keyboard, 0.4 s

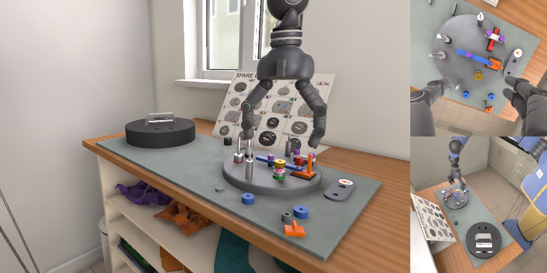R 164 144 528, 3 100 -1, 90 -3 -44, 115, tips 0 -72 177, 15 65 178, -15 65 178. Base. Camera 278, 0 27 96, 100 1 0

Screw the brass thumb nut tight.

> a1 f17 q8 x30 thumb 0 11 0 index 0 -14 0 middle 0 -13 0
